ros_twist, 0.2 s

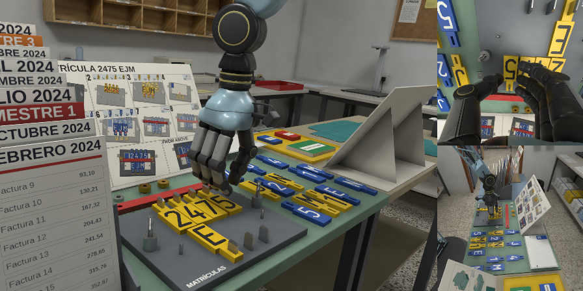R 631 167 80, 0 0 -100, -23 97 0, 24, tips 0 -25 176, 30 23 178, 0 23 178, -30 23 178. Base. Camera 97 511 335, 82 -49 -29, -49 -87 9

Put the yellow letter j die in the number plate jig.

twist: {linear: {x: 0.134, y: -0.195, z: -0.011}, angular: {x: 0.00, y: 0.00, z: 0.02}}
gripper: {position: 0.024}
thumb: {thumb_x: 0.000, thumb_y: 0.000, thumb_z: 0.000}
index: {index_x: 0.000, index_y: 0.000, index_z: 0.000}
middle: {middle_x: 0.000, middle_y: 0.000, middle_z: 0.000}
ring: {ring_x: 0.000, ring_y: 0.000, ring_z: 0.000}
cmd_vel: {linear: {x: 0.000, y: 0.000}, angular: {z: 0.00}}
